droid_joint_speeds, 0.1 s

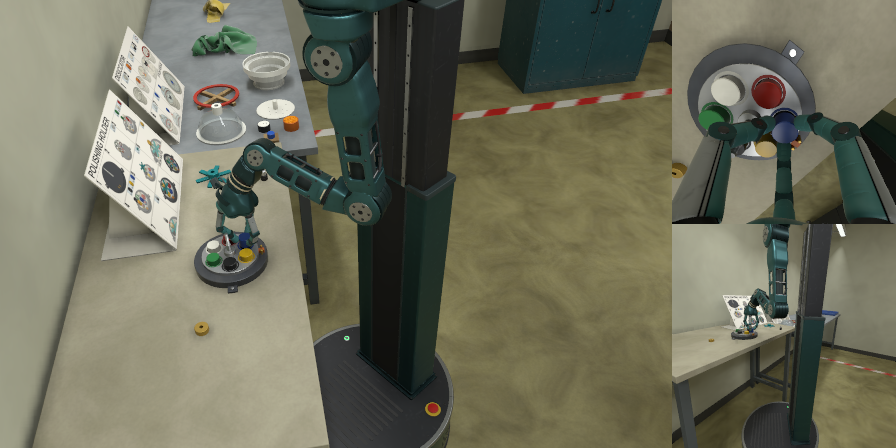R joints 65 -15 127 22 -78 147, 226 -217 59, 0 0 -100, -87 49 0, 27, tips 0 -21 152, 19 11 152, -19 11 152. Torso joints 779. Base. Camera 761 757 1018, -50 -57 -65, -73 68 -4

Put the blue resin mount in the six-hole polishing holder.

[0.00, -0.02, -0.05, 0.01, 0.06, -0.03, 0.92, 0.000, 0.000, 0.000, 0.000, 0.000, 0.000, 0.000, 0.000, 0.000, 0.000, 0.000, 0.000, 0.00]
